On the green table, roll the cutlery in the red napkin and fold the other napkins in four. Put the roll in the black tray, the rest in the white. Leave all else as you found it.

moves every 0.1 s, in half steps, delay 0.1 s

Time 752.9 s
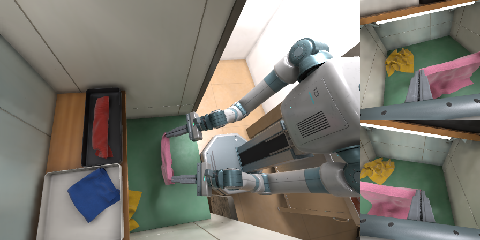C565 R506713322421560490488500599002e614723368 L514712269420560504505500600002e633726265

R458544497501500494500 L458544493499500494500
R458544497501500496500 L458542495499498494500
R456542497501500496500 L460542494499498494500
R459542498501500494500 L460542494499500494500
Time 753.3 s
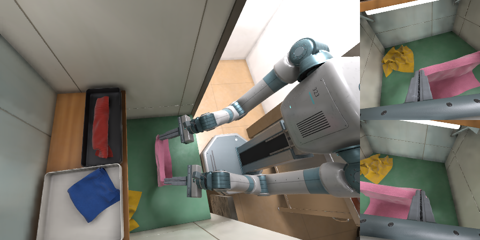C565 R498721321423563490488501599002e611722368 L506720268422563504505500600002e629724264

R461540498501500494500 L462540494499500494500
R465538497501500494500 L464538493499500494500
R469534498503500495500 L468534494
R471532498503500495500 L472532496499500496500
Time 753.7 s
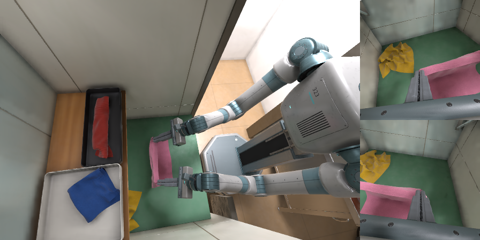C565 R491729320426566490487501599002e606720367 L498728267425566504505500600002e624723263

R473530500501500496500 L474528495499498494500
R479530498501502494500 L479530496499498494500
R484532499 L485530497499500494500
R494532501501500496500 L496532499499500494500
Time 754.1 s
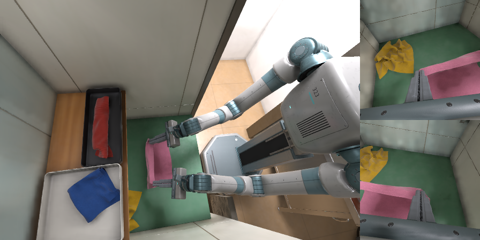C565 R485735320428569491488500599002e603719366 L493735266427569503505500600002e621721263

R505532503501500496500 L504532499
R515530505501500494500e502502508 L515532501499500496500
R522532506 L523532503499500494500
R528530506501500496500 L529528504
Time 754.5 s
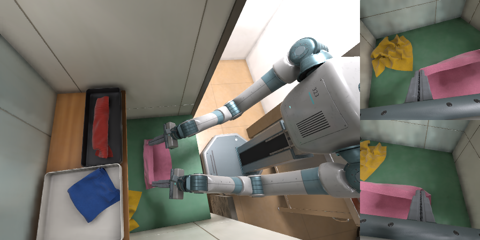C565 R485741320430571491488500599002e603719366 L493741266429571503505500600002e621721263

R532528506501500496500 L533526503499498496500
R536526507 L535526503
R538524506502500498500 L538524504500500498500
R540524506502500498500 L540524504499500496500
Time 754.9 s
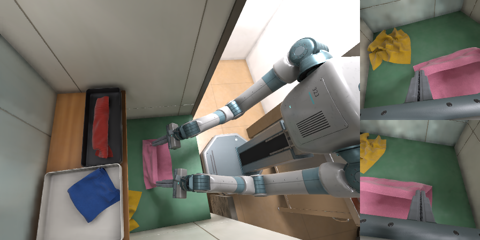C565 R490747320432573491488501599002e607721368 L498746267431573503505500600002e626723264

R538522506502500498500 L540522504
R539524508 L540524504499500496500
R536522507502500498500 L536522505
R526514505 L525514503
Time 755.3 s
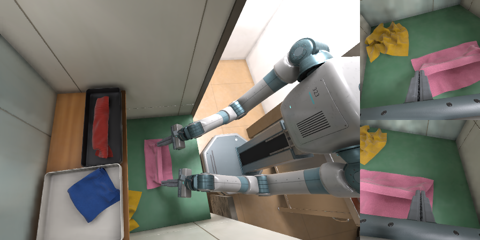C565 R497752321433574491487500599002e613723369 L505751268433574503505500600002e632725264

R513506503
hold
hold
hold
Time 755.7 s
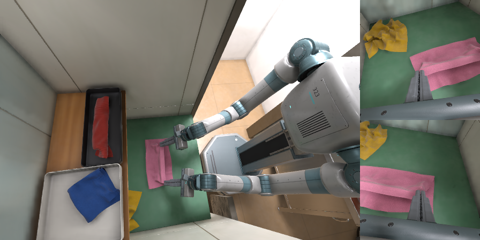C565 R500754322434575492487500599002e616724370 L508753268433574503505500600002e635726264

R509506506 L513506503
R519514510 L524514509
R523520512 L533520511
R525520511 L531518512
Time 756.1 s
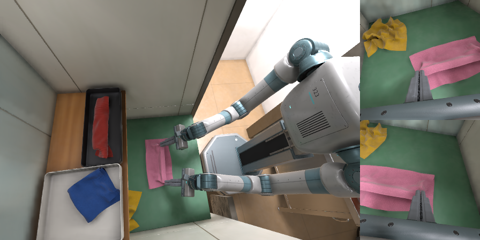C565 R501755322434575492487500599002e617724371 L510755269433574504505500600002e637726265

R522516510 L529516510
R521512510 L525512511
R520508508 L522508510
R520506508 L520506508
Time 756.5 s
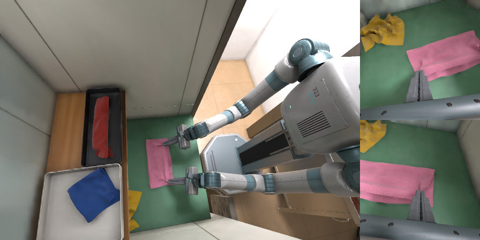C565 R505758324434575492487500599002e621726373 L515758271433574503505500600002e642728266

L513502505
hold
hold
hold
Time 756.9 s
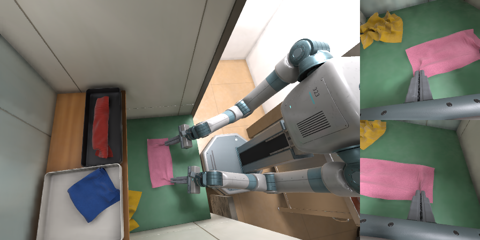C565 R508759325434575492487500599002e624726373 L517759272433574503505500600002e645728267

L504498499
R502498502500500500511 L506498499500500500511
R503498504 L505498497
R501498506500500500519 L505498495500500500513
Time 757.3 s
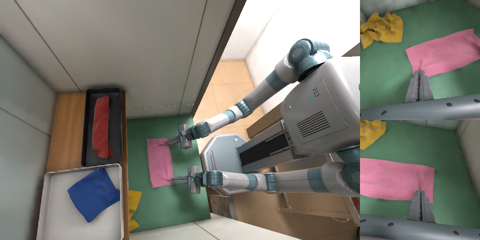C565 R508759325434575492487500599007e624726373 L517759272433574503505500600013e645728267

R500498508 L503498495
R500498510 L503498493
hold
hold
